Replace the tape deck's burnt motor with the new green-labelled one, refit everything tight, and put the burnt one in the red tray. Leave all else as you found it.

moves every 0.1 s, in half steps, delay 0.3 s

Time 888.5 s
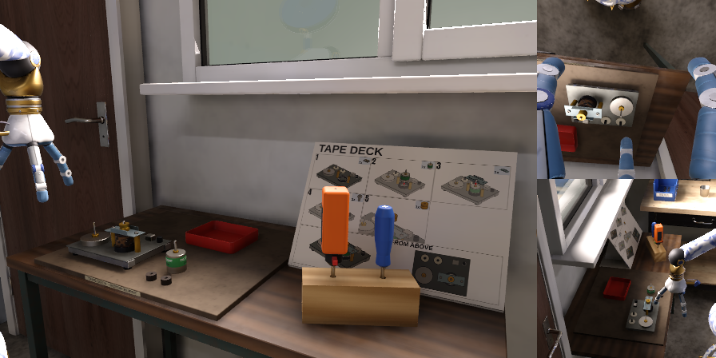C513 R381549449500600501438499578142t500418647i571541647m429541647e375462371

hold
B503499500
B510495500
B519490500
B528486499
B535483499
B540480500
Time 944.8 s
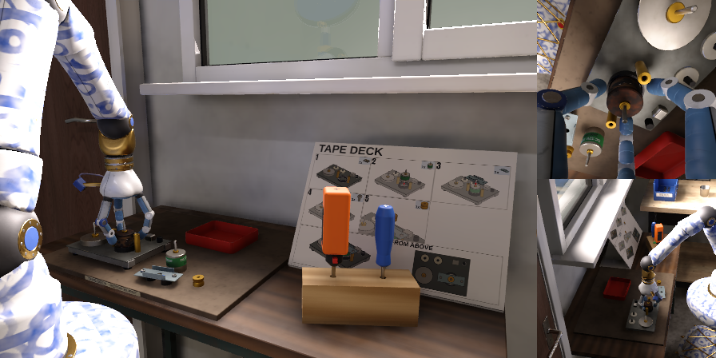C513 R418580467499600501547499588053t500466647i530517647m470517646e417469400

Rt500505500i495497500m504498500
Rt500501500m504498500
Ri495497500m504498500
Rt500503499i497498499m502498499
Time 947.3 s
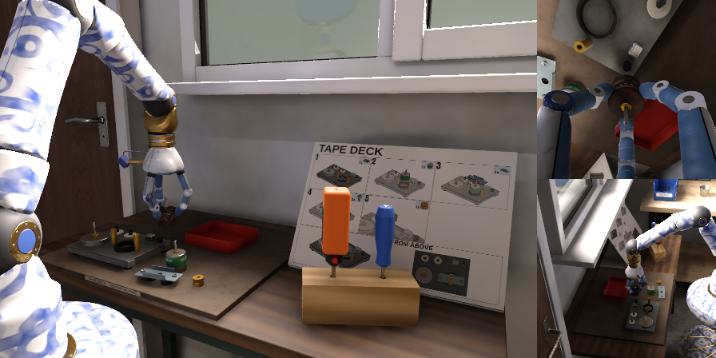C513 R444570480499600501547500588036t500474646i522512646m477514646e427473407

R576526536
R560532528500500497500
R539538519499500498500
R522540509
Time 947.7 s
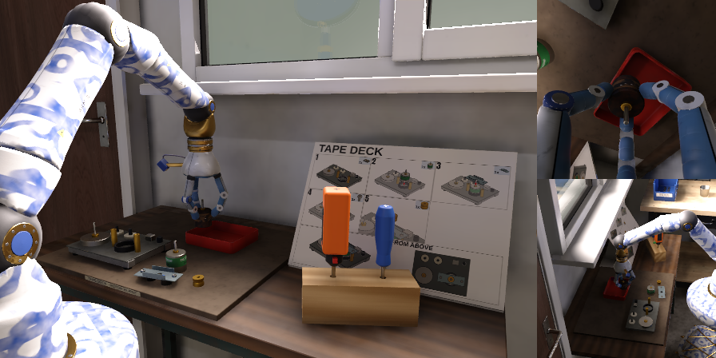C513 R463575488499600501547500588036t500474646i522513646m477514646e436483417

R508532504
R501520502
R500510500
Rt500510497i487494495m513493495
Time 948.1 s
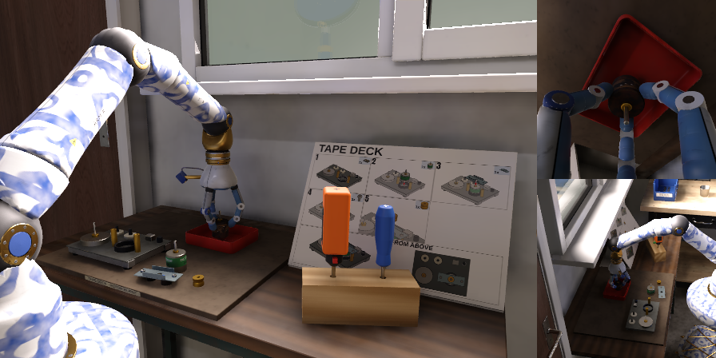C513 R469583491499600500547501588036t500474646i522513646m477514646e440489422

Rt500503499i496498499m505498499
Rt500499500i501500500m499500500
Rt500499500i501500500m499501500
Rt500498500i501501500m498501500
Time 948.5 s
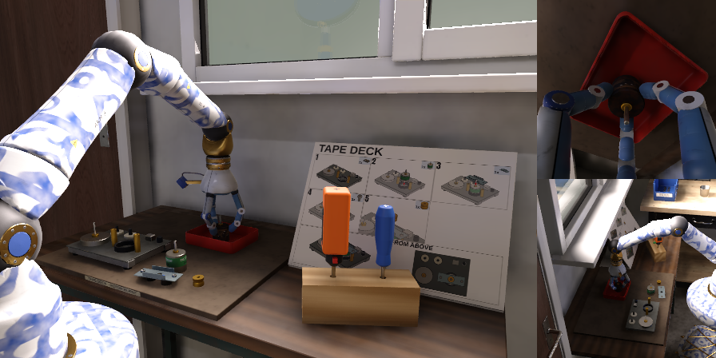C513 R469585491500600500547500588037t500474647i522513647m476514647e440489422

R500500500t500498500i502501500
Rt500494500i506503500m496502500
hold
hold
hold
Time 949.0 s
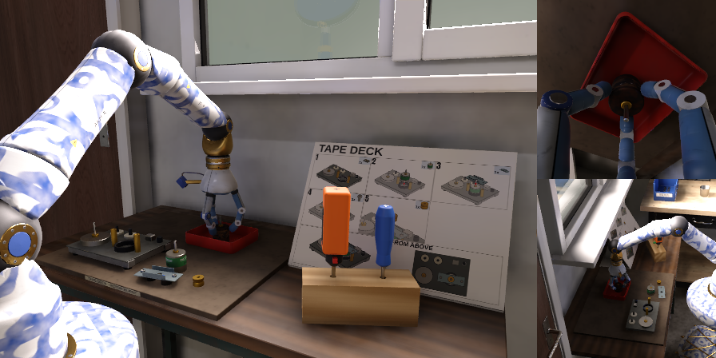C513 R469585491500600500547500588043t500471647i524514647m474516647e440489422

hold
hold
R500482500t500495500i504503500m496502500
R499464498t500490500i509505500m491505500
R493454490499502498500
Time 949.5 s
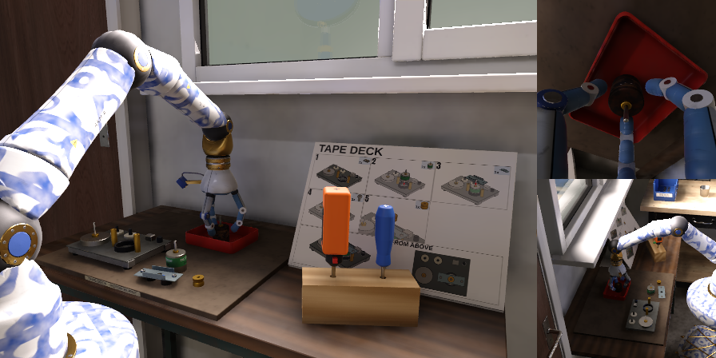C513 R469585491500600500547500588052t500466647i529517647m471517647e440489422

R486456478499506498500
R472472456500514500500
R457490435500524500500
R452502428498530501500
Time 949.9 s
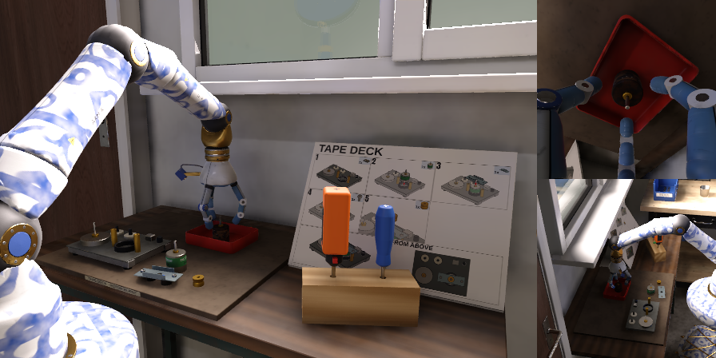C513 R468577490500600500548500588069t500457647i537521647m463521647e437485418

R455508432498532501500
R463510440498532501500
R468510449498532501500
R470510455498530501500
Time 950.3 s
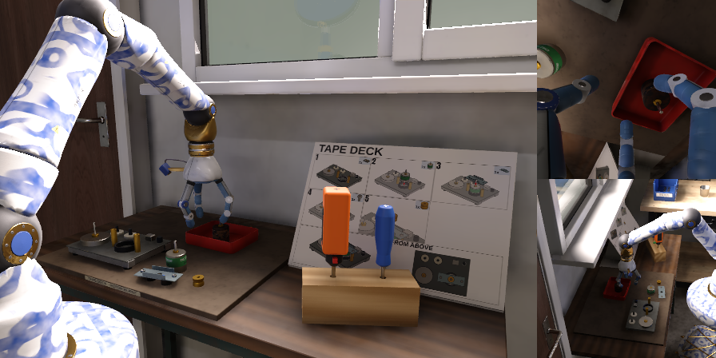C513 R459576476500600500564499577072t500457647i538522647m462522647e431474407

R473510460498528501500
R481506471500520500500
R489504481500514500500
R494502492
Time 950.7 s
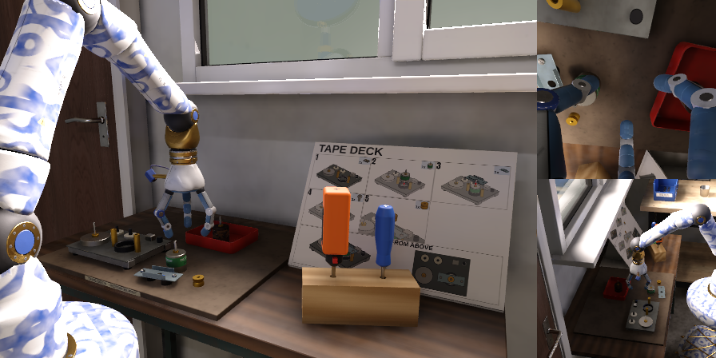C513 R452578465500600500580500560072t500457647i538522647m462522647e427470400

hold
R500500500
hold
R500502497
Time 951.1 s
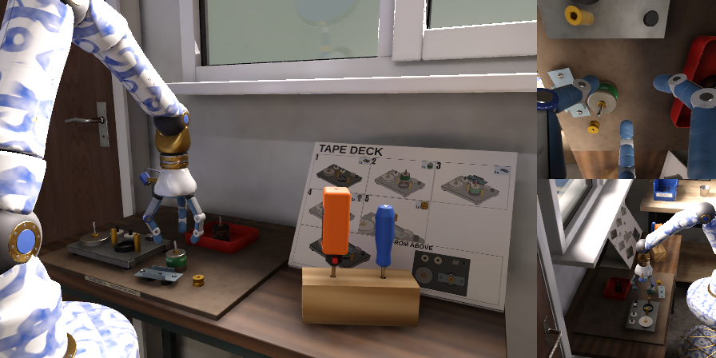C513 R449579462500600501585500552072t500457647i538522647m462522647e426469399

R503506483
R502512466
R502518456
R502522456t500503500i497499500m503498500
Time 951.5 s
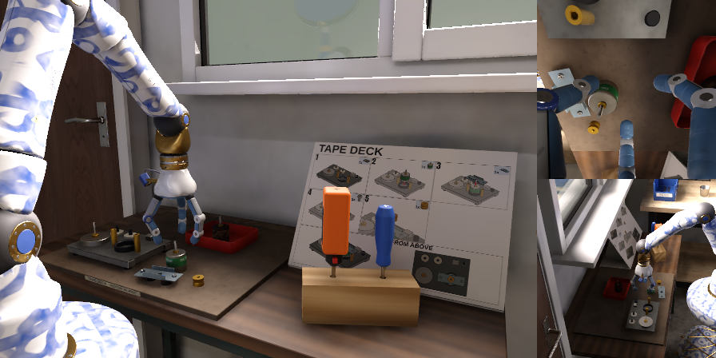C513 R450580460500600500585500552072t500457647i538522647m462522647e426469398

R503524470t500505500i495498500m504497500
R502524486t500505500m505497500
R501516494t500505500i495497500m505497500
Rt500503499i496498499m504498499
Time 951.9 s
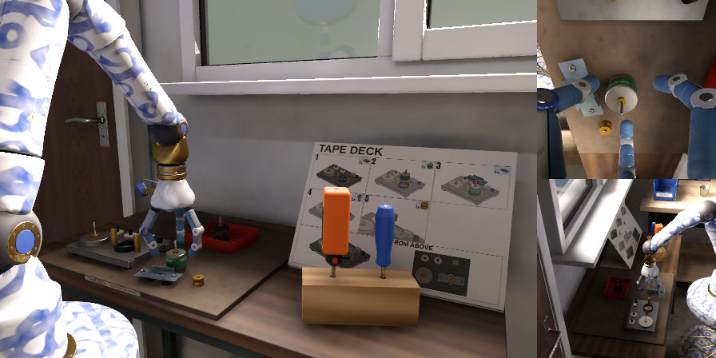C513 R450584452500600501585500552068t500459647i536521647m464521647e426467395

Rt500507498i491494497m509495497
Rt500502499i497498499m503498499
Rt500505499i494496498m507496498
Rt500502501i499500501m501499501
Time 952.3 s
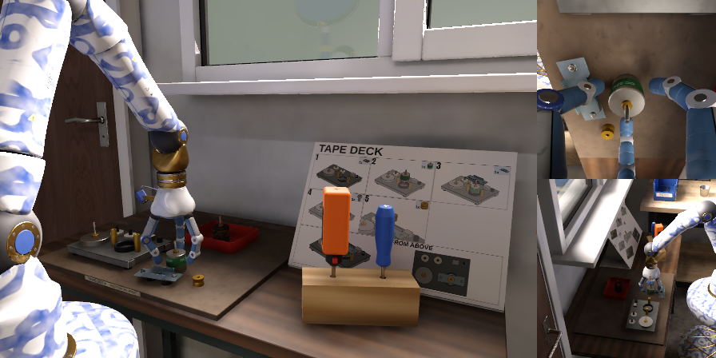C513 R450586451500600500585500552055t500464646i530518646m470518646e426468396

Ri498499501m502499501
Rt500502502i499499502m501499502
Rt500503501i497498501m503499501
Rt500505500i496498500m504498500
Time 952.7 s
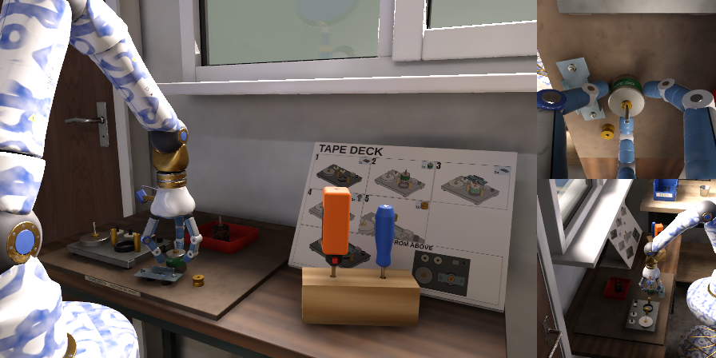C513 R450586451500600500585500552046t500468646i526515646m474515646e426468396

Rt500506500i495498500m504498500
Rt500506500i499500500m504497500
Rt500503499i496498499m504498499
Rt500507496i489494495m510494495
Rt500511495i484491493m515491493
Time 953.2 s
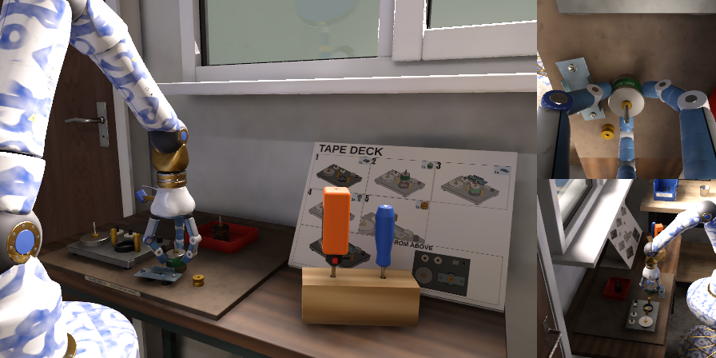C513 R450586451500600500585500552039t500473648i524514647m477514647e426468396

Rt500509497i488493495m511493495
Rt500509497m511494495
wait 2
R496482501
R488464507500496500500
R463458517500486500500
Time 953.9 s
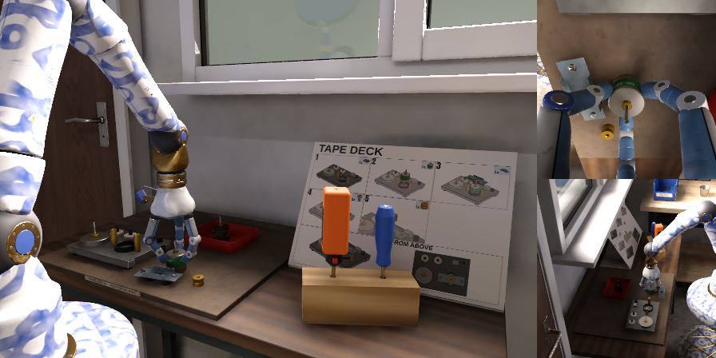C513 R450586451500600500585500552037t500473646i523513646m477513646e426468396

R441460528499478498500i488493495m512494495
R440458530499472498500t500511496i486492494m514493494
R448458524500466500500t500512495i485491493m516492493
R466464515501464502500t500513495i484490493
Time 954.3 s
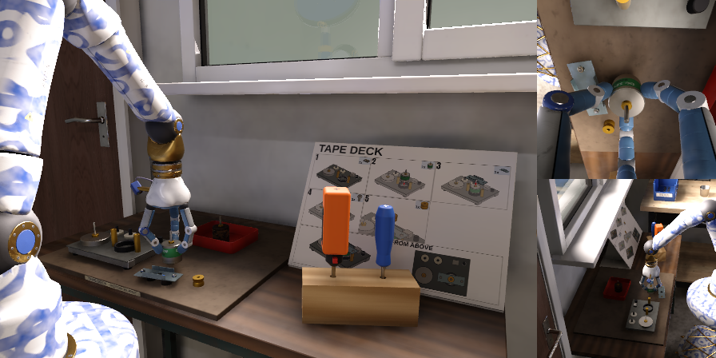C513 R445579454500600500581500558037t500473646i523513646m477513646e423466392

R482468509501464502500
R478470511501464502500
R464474519501468502500
R443484530500480500500
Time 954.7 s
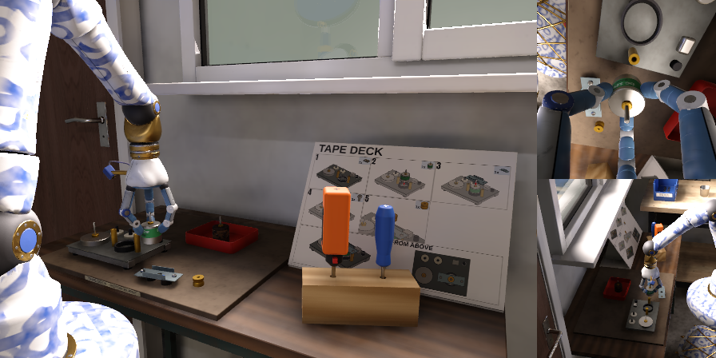C513 R435571458501600501564499577037t500474646i523513646m478513646e421465389

R430496537500492500500
R443508530
R463514517
R483510507
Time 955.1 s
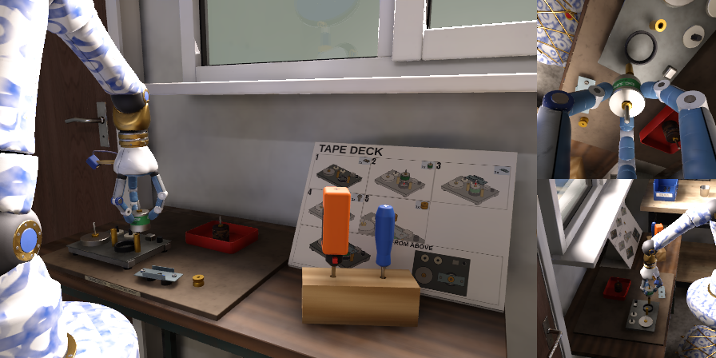C513 R425567463500600501548499588037t500474646i523513646m478513646e419465391

hold
hold
hold
R500514500
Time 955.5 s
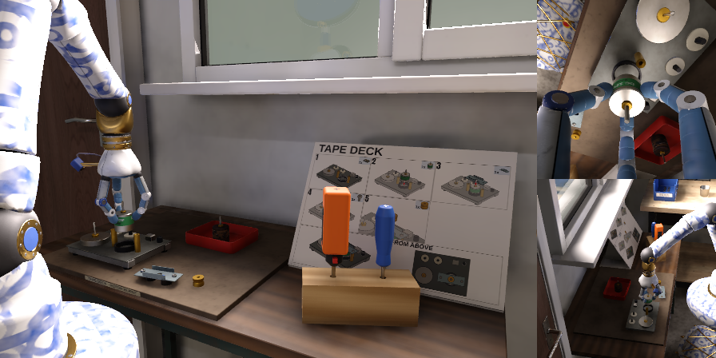C513 R418569467500600501547499588036t500474646i523513646m478513646e418466394

R500530500i483491492
R500534500e493508518
R502532499
R502526499
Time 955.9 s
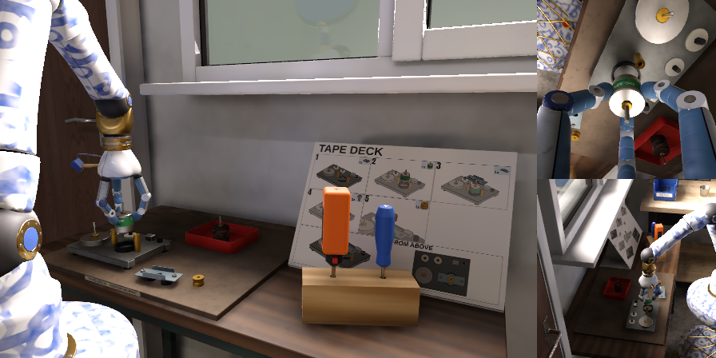C513 R418571467500600501547499588036t500474646i523513646m478513646e418467396

R502520499
R500516500
R500516500
hold
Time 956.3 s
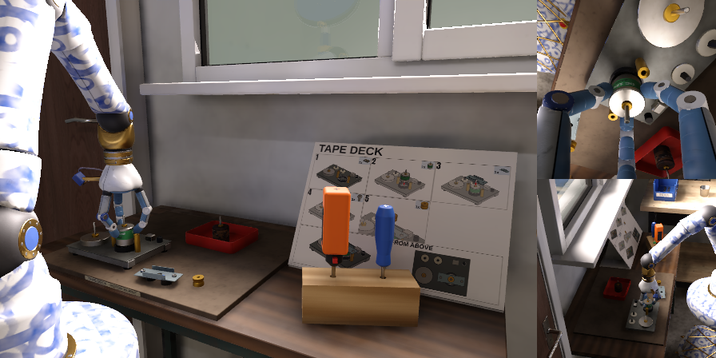C513 R418578467500600501547499588036t500474646i523513646m478513646e417469399

hold
hold
R500502500t500509497i487493495m512494495
Rt500503499i496498499m504498499
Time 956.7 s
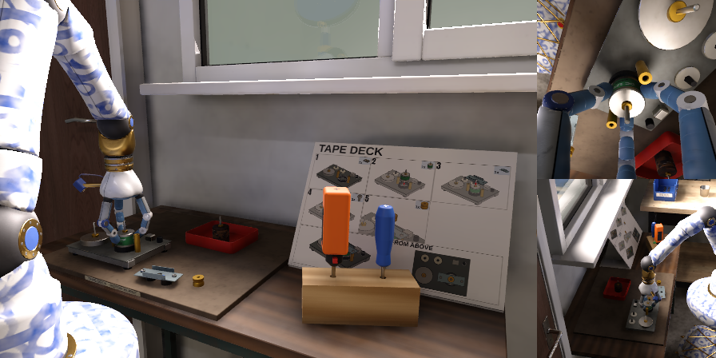C513 R418581467500600501547499588036t500474646i523513646m478513646e417469400

Rt500499500i501500500m499500500
Rt500499500i501501500m499501500
Rt500498500i501501500m499501500
R500502500498500501500t500498500i502501500m498501500
Rt500495500i505502500m495503500
Rt500495500
R499498498i503502500
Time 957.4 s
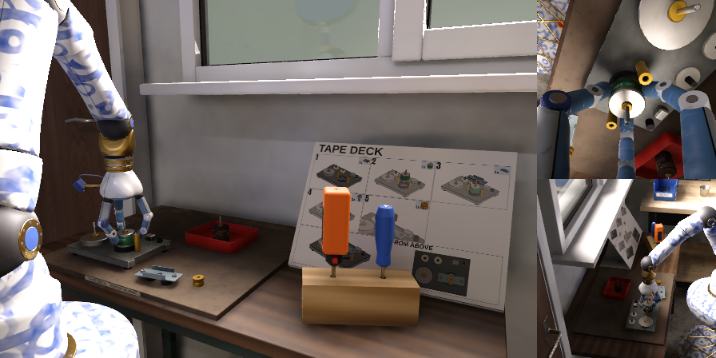C513 R418581467499600501547499588042t500471646i525515647m476514646e417469400

hold
hold
hold
R500482500
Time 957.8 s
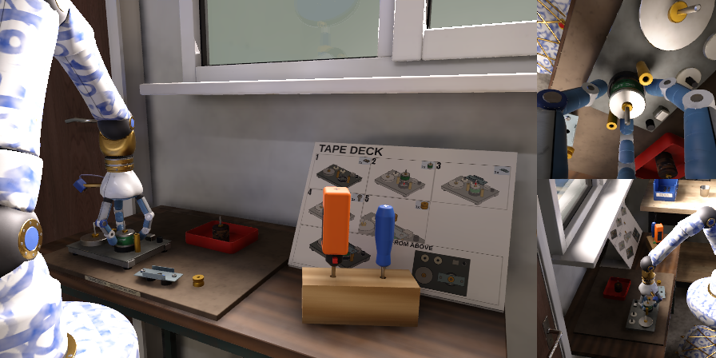C513 R418581466499600501547500588051t500466646i529517647m471517646e417469400

R502462499
R505440496
R512428489500498500500t500497500i503501500m497501500
R533444468500494500500
R555472447500490500500t500497500
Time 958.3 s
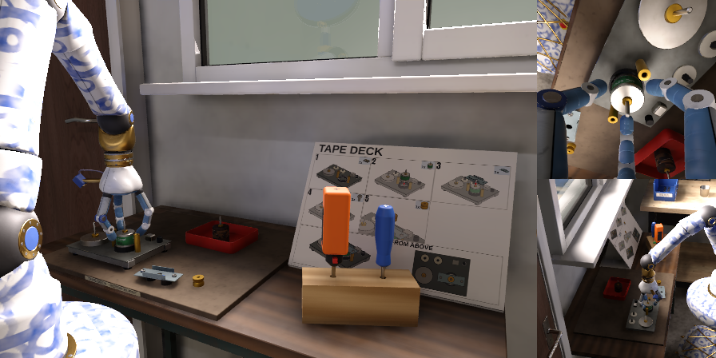C513 R418575466499600501547500588052t500466646i529517647m471517646e418467396

R565488437497488500500i501501500m499501500
R566496434497488500500
R567504433499488498500
R566512434499488498500
